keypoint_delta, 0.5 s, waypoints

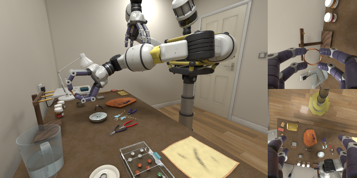R 28 -128 1105, 0 100 0, 60 0 -80, 202, tips 29 -117 235, 29 116 235, -29 116 235, -29 -116 235. L -361 179 675, -76 47 -45, 41 88 24, 41, tips 30 34 211, 29 -33 210, -29 -30 210, -29 32 210. Camera 381, -1 24 97, 100 2 0

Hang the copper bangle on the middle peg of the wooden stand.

R500500501501500498501499498t500500500i500500500m500500500r500500500 L468504482485480499499504509t500497498i500503499m500505498r500497498
